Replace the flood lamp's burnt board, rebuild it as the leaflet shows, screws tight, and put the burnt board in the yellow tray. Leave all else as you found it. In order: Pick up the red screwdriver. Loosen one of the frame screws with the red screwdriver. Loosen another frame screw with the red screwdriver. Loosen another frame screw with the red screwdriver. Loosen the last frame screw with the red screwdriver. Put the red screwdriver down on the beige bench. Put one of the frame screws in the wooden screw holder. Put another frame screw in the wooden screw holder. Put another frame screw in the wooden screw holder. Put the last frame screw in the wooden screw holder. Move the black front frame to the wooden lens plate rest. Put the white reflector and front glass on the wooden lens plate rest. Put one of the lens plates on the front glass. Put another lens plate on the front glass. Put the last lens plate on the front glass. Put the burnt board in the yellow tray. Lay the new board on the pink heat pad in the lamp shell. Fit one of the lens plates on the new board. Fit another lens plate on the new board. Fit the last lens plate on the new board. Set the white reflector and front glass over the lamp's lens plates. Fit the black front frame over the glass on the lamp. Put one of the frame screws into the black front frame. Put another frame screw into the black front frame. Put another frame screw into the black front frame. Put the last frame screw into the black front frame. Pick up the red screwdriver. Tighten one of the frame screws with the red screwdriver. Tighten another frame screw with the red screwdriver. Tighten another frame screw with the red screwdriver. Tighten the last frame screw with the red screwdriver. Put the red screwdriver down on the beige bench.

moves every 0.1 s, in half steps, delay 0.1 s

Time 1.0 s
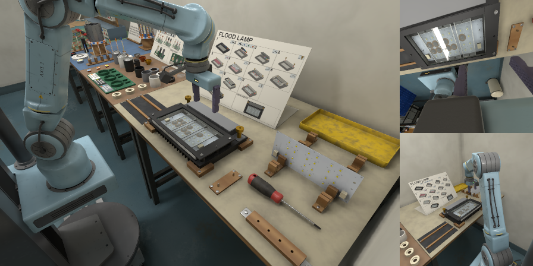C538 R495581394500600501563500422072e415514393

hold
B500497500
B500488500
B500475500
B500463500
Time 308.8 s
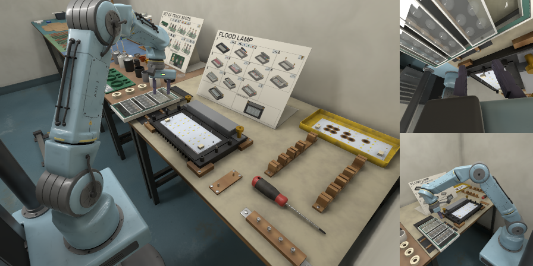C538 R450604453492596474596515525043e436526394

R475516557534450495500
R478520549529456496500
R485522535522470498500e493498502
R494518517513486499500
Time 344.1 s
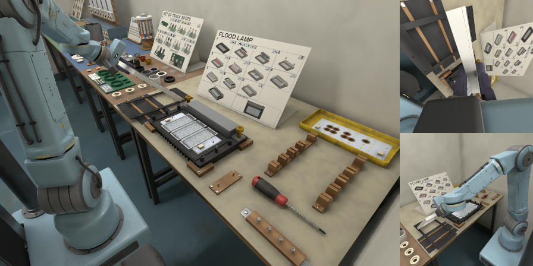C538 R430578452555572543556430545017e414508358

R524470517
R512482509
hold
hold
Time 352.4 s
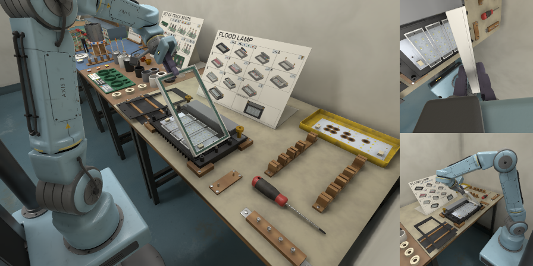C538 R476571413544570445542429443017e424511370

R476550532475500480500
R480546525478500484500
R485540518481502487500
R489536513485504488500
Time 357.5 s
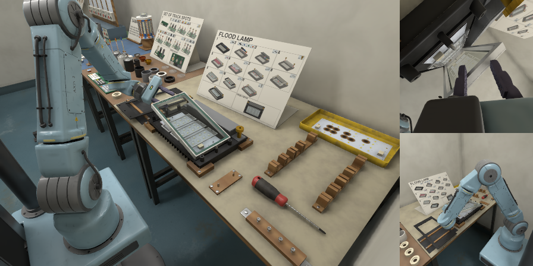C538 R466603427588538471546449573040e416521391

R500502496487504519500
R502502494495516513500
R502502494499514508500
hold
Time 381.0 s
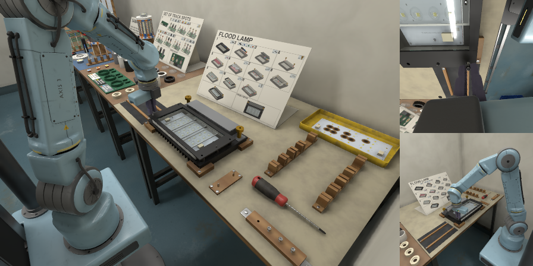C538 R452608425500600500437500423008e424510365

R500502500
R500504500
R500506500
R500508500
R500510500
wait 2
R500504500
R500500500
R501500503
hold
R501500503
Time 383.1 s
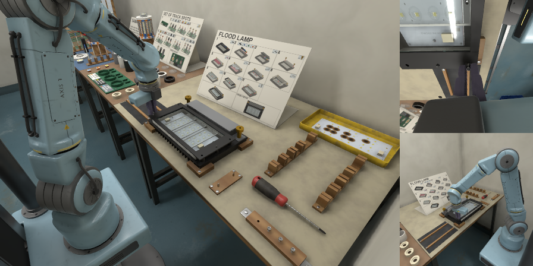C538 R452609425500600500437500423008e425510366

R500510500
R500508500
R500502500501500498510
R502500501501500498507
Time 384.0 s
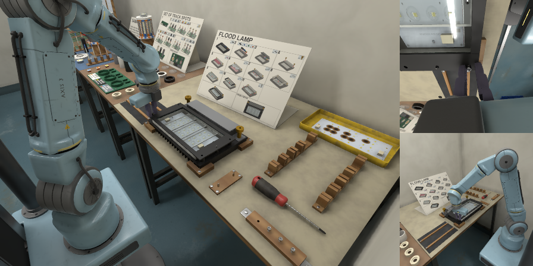C538 R452611425500600500437500423015e425511366

hold
R503494499
R505488498
R514482484
R528484465
R545486442
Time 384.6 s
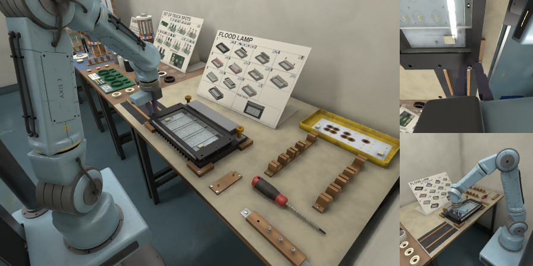C538 R453608424500600500437500423015e425510364

R560488424
R563490415
R566494413
R569496410
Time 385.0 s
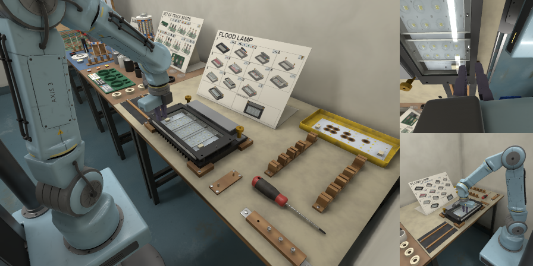C538 R465606408500600500437500423015e426508355

R569498410
R567498412
R567500410
R567500410
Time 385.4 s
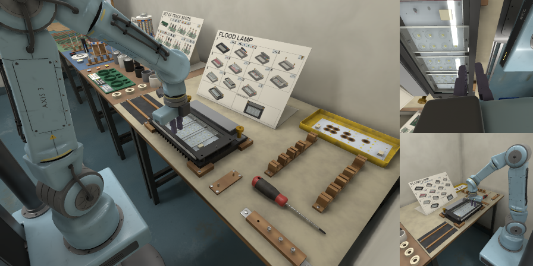C538 R480605389500600501437500422015e428507349

R569502410
R568504412
R569504410
R567504412
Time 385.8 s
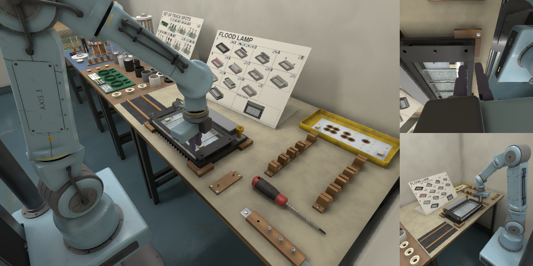C538 R495605369500600501437500422015e433508348

R567504410498500499500e548512520
R567506412e555516518
R568508412
R567510412
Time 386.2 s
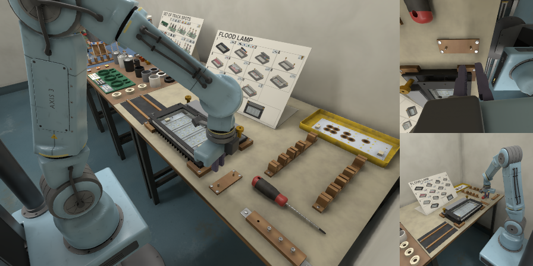C538 R510606350500600500437500422015e443510351

R566512413
R566514413
R566516413
R555520425
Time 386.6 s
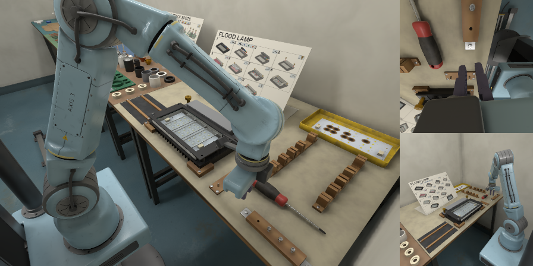C538 R525609330500600500437500422015e459516350

R543524441
R525524467500500500500
R512520485
R504512495
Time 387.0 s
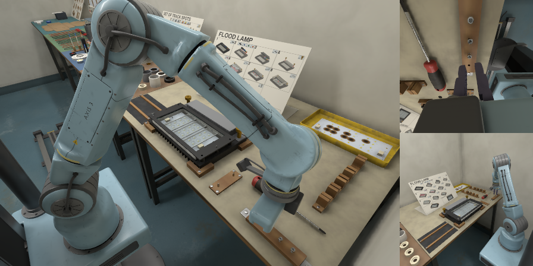C538 R535614317500600500437500422015e471522346

hold
hold
hold
R500512500
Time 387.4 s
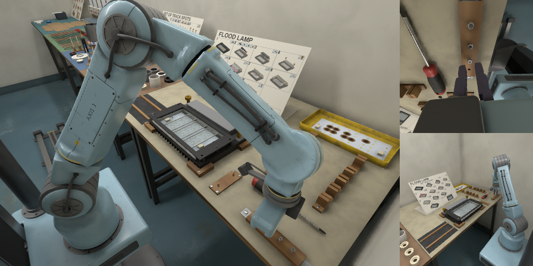C538 R536615317500600500437500423015e472523346

R500524500
R501524498
R499516497
R496510499
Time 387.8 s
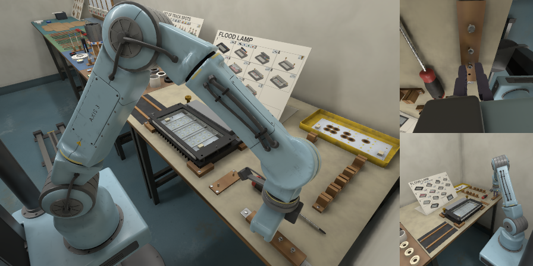C538 R536619316500600500437500423015e474524346

hold
hold
R502498501500500500485
hold
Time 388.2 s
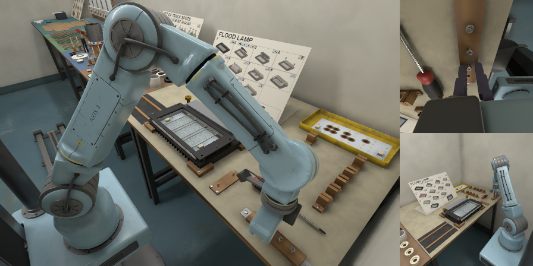C538 R535620316500600500437500423015e474524346

R500500500
hold
hold
hold
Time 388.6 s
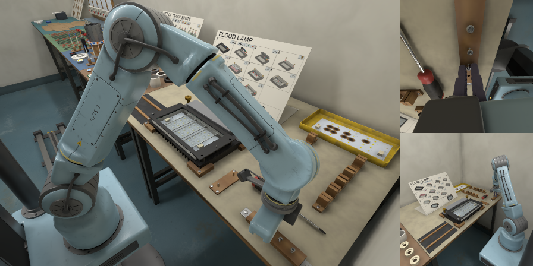C538 R535620316500600500437500423008e474524346

hold
hold
R500488500
R500476500
R498466506
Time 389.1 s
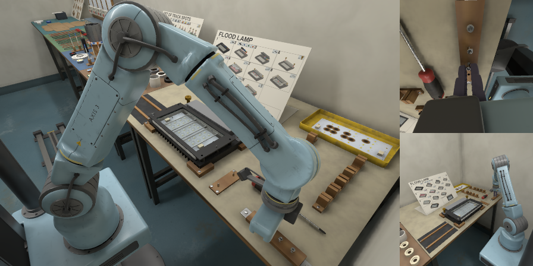C538 R535618316500600500437500423008e474524346

R492466516
R481468540
R471472562
R461474582
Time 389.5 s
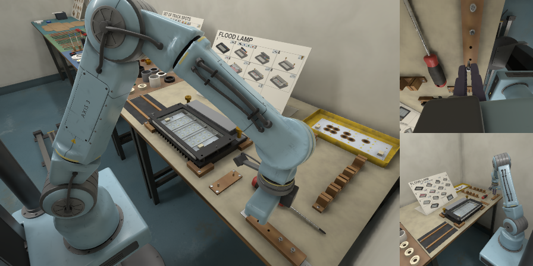C538 R532611323500600500437500423008e468520347

R454476596
R451480604
R454484602
R455486600500500500500
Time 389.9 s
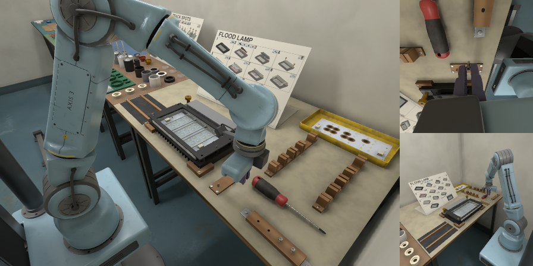C538 R522606344500600500437500423008e455514353

R452486602
R451486604
R451488605
R451490605
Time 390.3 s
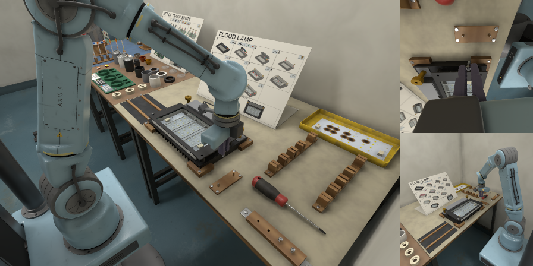C538 R511603366500600500437500423008e443511355

R452492602
R452492602
R451492604
R451492605
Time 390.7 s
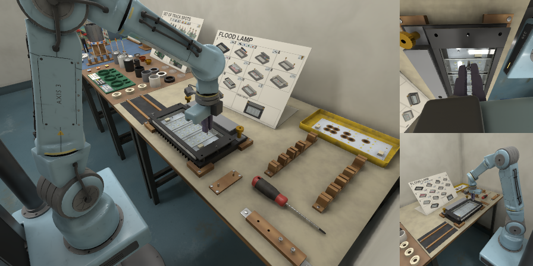C538 R500601389500600500437500423008e437510359

R451494604
R451496605
R451498605
R451498605
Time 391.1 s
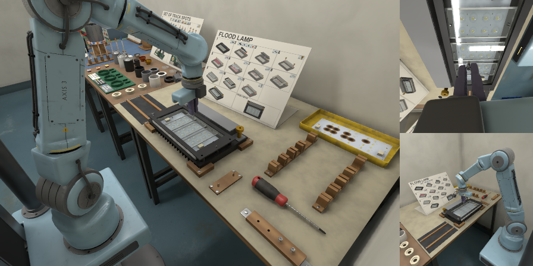C538 R489600412500600499437499423008e434511365

R451500604
R453502598e484518554
R455506594
R464510574
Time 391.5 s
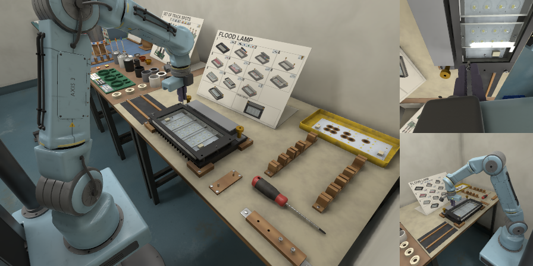C538 R479600434500600499437499423008e431515376

R478516549
R488520526
R497522509
R500514500
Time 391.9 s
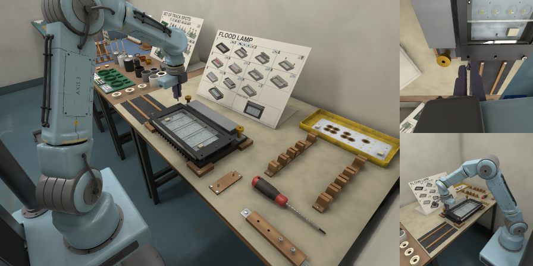C538 R474604444500600499437499423008e430519384

hold
hold
hold
R501506498
R501512498
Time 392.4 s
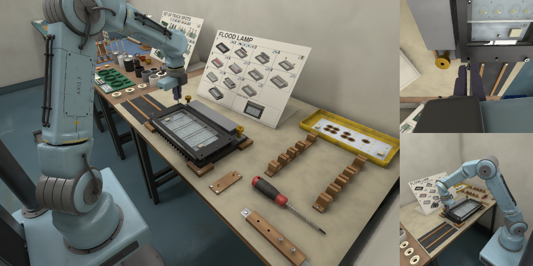C538 R474605443500600500437499423008e430519385

R500514500
R502512501
R502512501
R500510500
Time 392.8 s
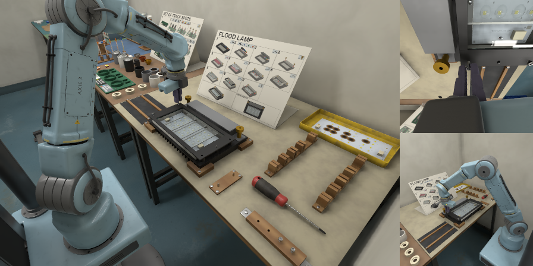C538 R474608443500600500437499423008e431520386

hold
hold
R500502500
R500498500
hold
R499498502
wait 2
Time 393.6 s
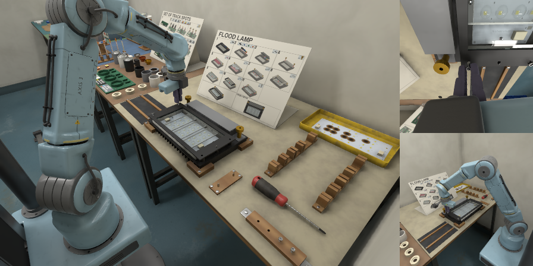C538 R474608443500600500437499423008e431520386

R500502500
R500504500
R500506500
hold
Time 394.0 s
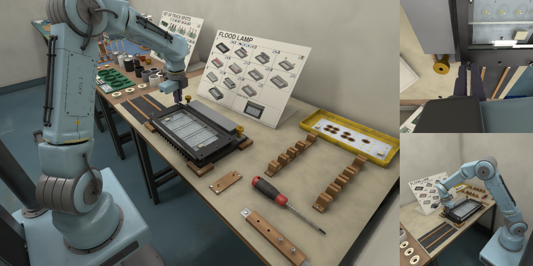C538 R474608443500600500437499423008e431520387

R500502500
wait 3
R500506500
R500512500
hold
